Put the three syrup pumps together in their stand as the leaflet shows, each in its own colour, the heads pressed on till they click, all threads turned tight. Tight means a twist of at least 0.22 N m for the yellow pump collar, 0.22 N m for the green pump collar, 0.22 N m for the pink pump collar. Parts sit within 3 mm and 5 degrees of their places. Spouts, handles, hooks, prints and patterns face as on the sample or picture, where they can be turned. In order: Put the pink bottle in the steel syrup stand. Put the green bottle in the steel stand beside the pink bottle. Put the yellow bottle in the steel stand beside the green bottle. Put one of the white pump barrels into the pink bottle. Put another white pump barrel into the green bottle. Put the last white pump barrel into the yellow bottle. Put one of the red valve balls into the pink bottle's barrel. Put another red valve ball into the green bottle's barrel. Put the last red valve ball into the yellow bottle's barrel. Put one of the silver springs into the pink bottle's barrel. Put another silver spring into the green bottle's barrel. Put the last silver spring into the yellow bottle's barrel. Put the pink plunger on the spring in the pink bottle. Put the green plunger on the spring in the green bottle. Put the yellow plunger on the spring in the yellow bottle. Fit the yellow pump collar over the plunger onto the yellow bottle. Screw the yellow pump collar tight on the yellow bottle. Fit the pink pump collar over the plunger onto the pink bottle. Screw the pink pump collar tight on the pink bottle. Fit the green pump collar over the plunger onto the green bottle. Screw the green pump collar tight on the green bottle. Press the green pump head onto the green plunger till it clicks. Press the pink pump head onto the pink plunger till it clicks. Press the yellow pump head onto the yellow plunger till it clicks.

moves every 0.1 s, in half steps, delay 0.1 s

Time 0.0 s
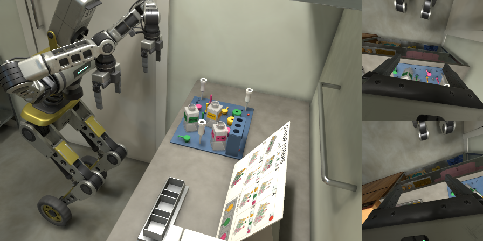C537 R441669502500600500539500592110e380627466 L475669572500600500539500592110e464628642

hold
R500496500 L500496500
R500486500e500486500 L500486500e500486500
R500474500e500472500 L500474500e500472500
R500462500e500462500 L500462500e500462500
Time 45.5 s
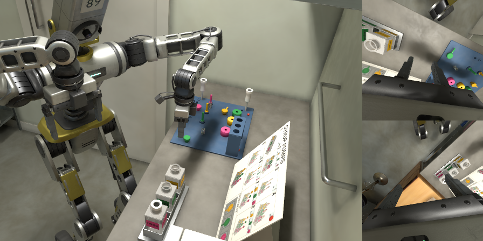C537 R439631413500600500575500566110e369590406 L510687484500600499513501599047e534625549

L531508628503492500500
L531508628500492500500
L531506628500492500500
L533506629503492500500
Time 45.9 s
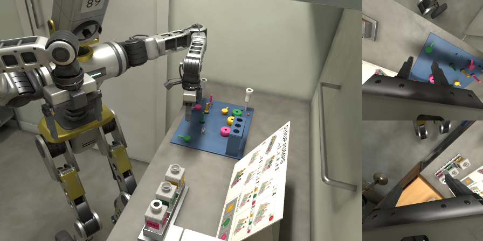C537 R439631413500600500575500566110e369590406 L516688511500600499507501600047e522635580

L531508628503492500500e381558595
L531508628503492500500e375546581
L531508628503492500500e380518563
L534508631503492500500e387488550
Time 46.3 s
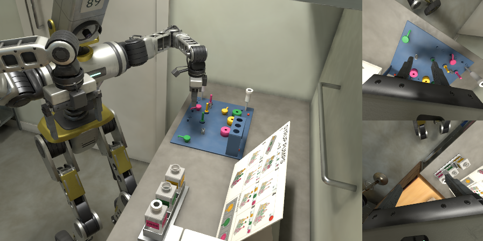C537 R439631413500600500575500566110e369590406 L522690538500600499501501600047e497647602

L533508629501492499500e396480536
L533506629501492499500e410476525
L533506629501492499500e430480514
L533506629503492500500e447492509
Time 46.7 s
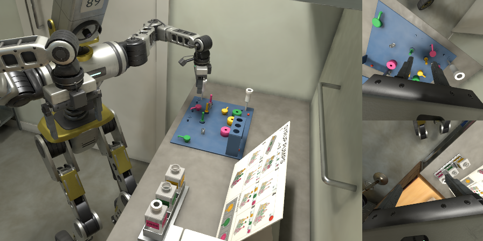C537 R439631413500600500575500566110e369589406 L529691566500600499495501600047e474644610

L531506625503492500500e467498504
L530506618501492499500e482500501
L524506594500492500500
L517504564
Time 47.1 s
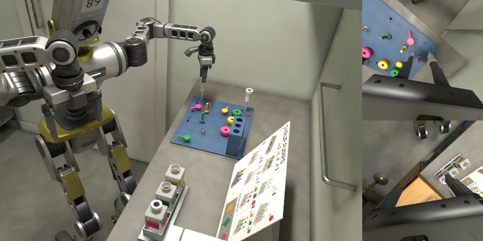C537 R439631413500600500575500566110e369590406 L535692592500600499489501599047e466643611

L509502533
hold
hold
hold
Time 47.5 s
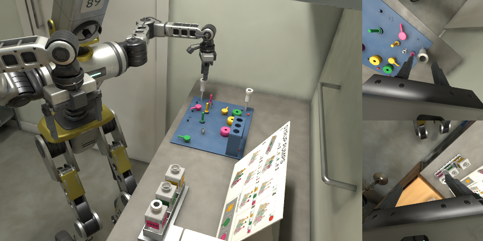C537 R439631413500600500575500566110e369590406 L537693598500600499488501599047e466642611

L500518500
L501534499
L501536499
L500528500e499514499
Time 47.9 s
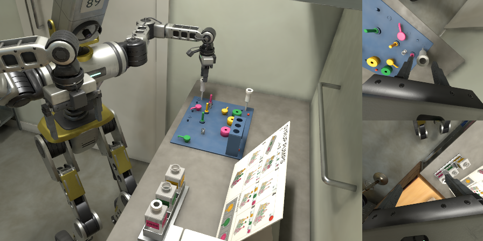C537 R439631413500600500575500566110e369590406 L537697597500600499488501599047e466643611

L500516500
hold
hold
L500498500501500499481
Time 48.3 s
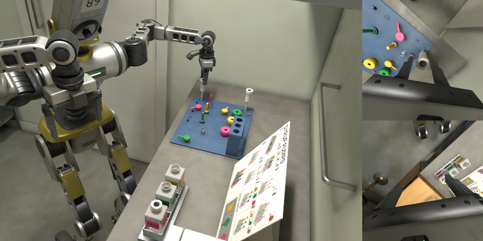C537 R439631413500600500575500566110e369589406 L537700598500600499488501599047e466645611

hold
hold
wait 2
L500500500499500501496
hold
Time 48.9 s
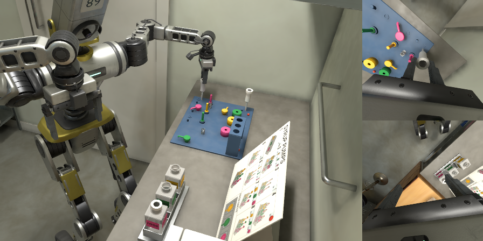C537 R439631413500600500575500566110e369589406 L537700598501600500488500599031e466644611

hold
hold
L496478484
L492454466
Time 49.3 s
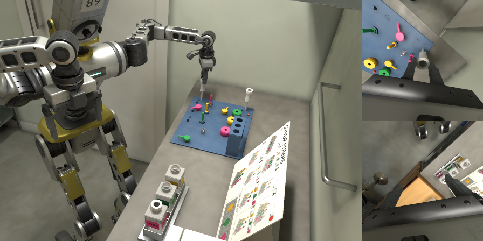C537 R439631413500600500575500566110e369589406 L537700598500600499488501599031e466644611

L484442432e504488502
L475444399500502500500e516496499
L471452381500504500500
L471460375500506500500e544470497
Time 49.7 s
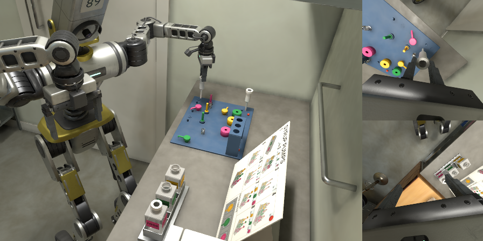C537 R439631413500600500575500566110e369589406 L533689584500600500489500599031e467642611

L470470371e560466493
L467476368499504501500e580480485
L469476369499504501500e598490472
L470476368499504501500e614496460
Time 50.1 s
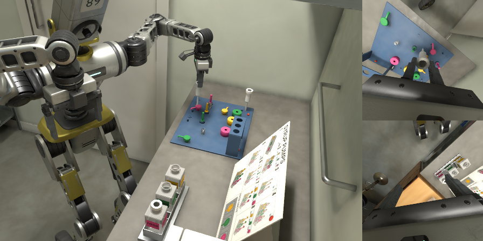C537 R439631413500600500575500566110e369589406 L527682556501600501492499600031e480637610

L470474368499504501500e627496442
L469476369499504501500
L470476368499504501500
L469476366499504501500
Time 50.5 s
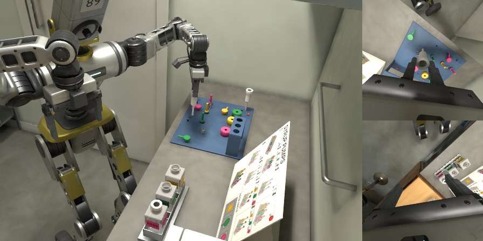C537 R439631413500600500575500566110e369589406 L521676528500600501495499600031e506636597

L469476366497504500500
L469476369497504500500
L470476371500504500500e564482350
L470474368500504500500
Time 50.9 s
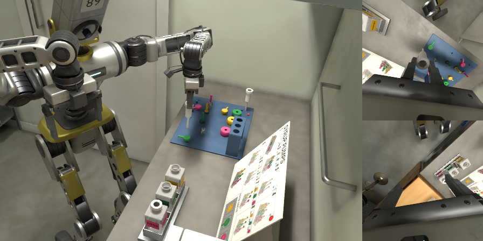C537 R439631413500600500575500566110e369589406 L514671500500600500498500600031e529634568

L470474368
L469476369497504500500
L470476371497504500500e490468365
L472476369497504500500e476462371
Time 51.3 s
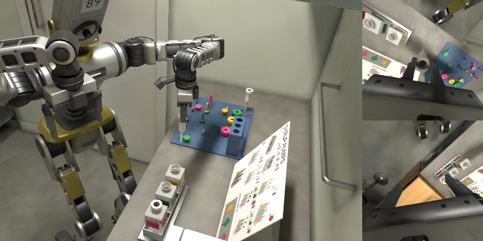C537 R439631413500600500575500566110e369590406 L508666472500600501501499600031e536629535

L472476369497504500500e464456382
L472480369497504500500e453462384
L472490369499504499500e443476386
L473506376499504499500e438492395
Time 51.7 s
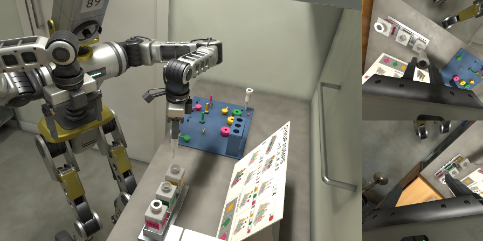C537 R439631413500600500575500566110e369589406 L501661444500600501504499600031e529621509

L483526411
L493536449497502500500
L502526479
L504510493
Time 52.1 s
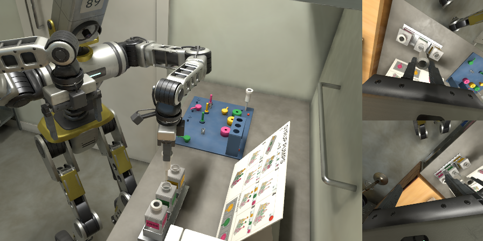C537 R439631412500600500575500566110e369590406 L497665424500600500506500600031e519621492

hold
hold
L500524503
L500548503
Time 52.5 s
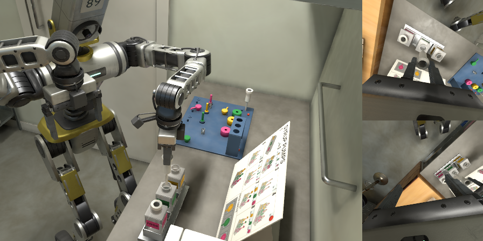C537 R439631413500600500575500566110e369590406 L497666424500600500506500600031e519622492

L501566501
L500570500
L500568500
L500562500
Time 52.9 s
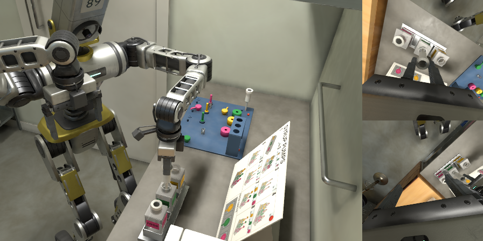C537 R439631413500600500575500566110e369590406 L497679424500600500506500600031e520628492

L501558501
L500552500
L500538500
L500526500
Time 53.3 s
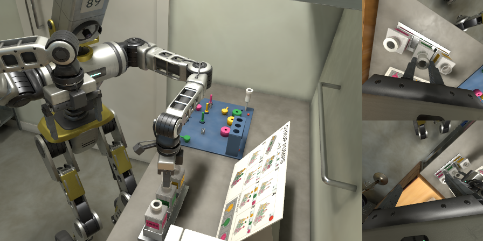C537 R439631413500600500575500566110e369590406 L497692424500600500506500600031e521635492

L500512500
hold
hold
L500500500500500500513
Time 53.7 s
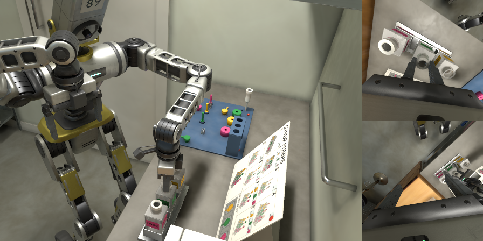C537 R439631413500600500575500566110e369590406 L497695424500600500506500600031e521636492

hold
hold
hold
L501486501500500500503
L501460504
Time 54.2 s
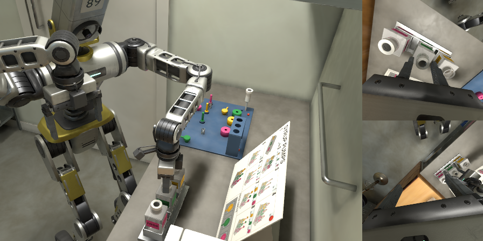C537 R439631413500600500575500566110e369590406 L497695424500600500506500600044e521636492

L511436520
L527424543500498500500
L544440569501496501500
L558474592501494501500
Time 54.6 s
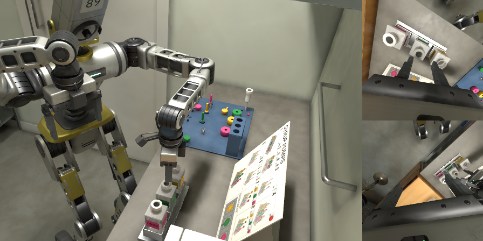C537 R439631412500600500575500566110e369590406 L500683429500600499506501600047e524631497

L564502605500492500500
L566512609500492500500
L566512609503494500500e530504621
L569512609503494500500e519502621
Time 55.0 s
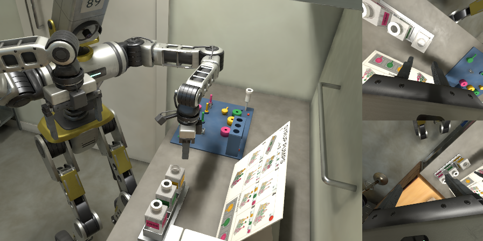C537 R440631413500600500575500566110e369590406 L513681450500600499500501600047e534631519

L569510609500494500500
L566512609500494500500
L566512609503494500500
L567510607503494500500
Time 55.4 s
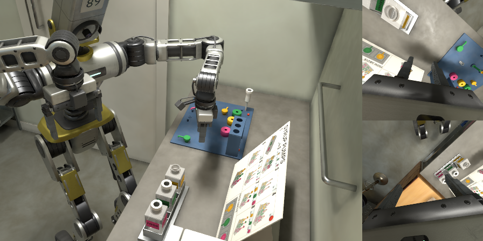C537 R439631413500600500575500566110e369589406 L527683474500600499496501600047e536632546

L567510607500494500500
L566510609500492500500
L567510607501492499500
L567510607501494499500
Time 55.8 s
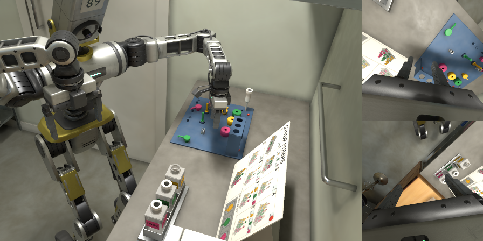C537 R439631413500600500575500566110e369590406 L541685497500600499491501600047e529635569

L567510607501494501500
L569510609501494501500
L567510607501494499500
L567510607501494499500
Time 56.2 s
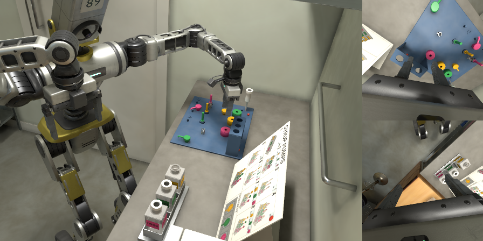C537 R439631413500600500575500566110e369590406 L556687521499600500487500599047e520636583

L566510609501492499500
L566510609500492500500e481506524
L567510607500494500500e490506513
L567510607501494499500e497504503
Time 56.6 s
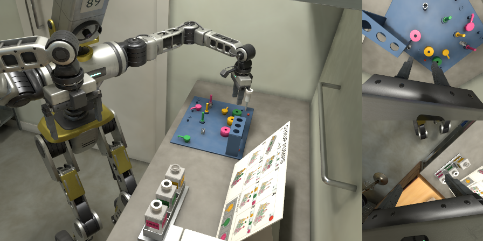C537 R439631413500600500575500566110e369590406 L570690545500600500481500598047e514636590

L566510606501494499500
L564510602501494499500
L556508587501496499500
L543506565501496499500
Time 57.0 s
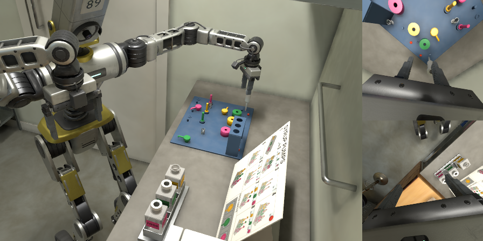C537 R439631413500600500575500566110e369590406 L584692568500600500477500597047e515637589

L525504537
L511502514
hold
hold
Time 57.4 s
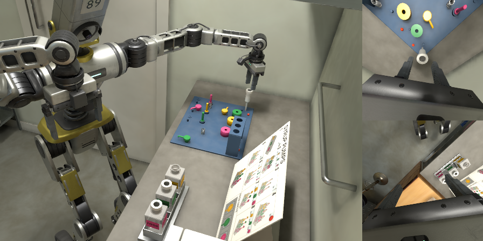C537 R439631413500600500575500566110e369590406 L590693578500600500475500597047e518637586

hold
L501518499
L501534499
L501536499
